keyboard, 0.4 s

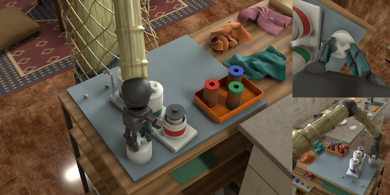R -47 1044 772, -1 100 1, -73 0 -68, 44. Camera 1940, -2 74 67, 100 2 0

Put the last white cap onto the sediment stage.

> d1 r24 q9 x11
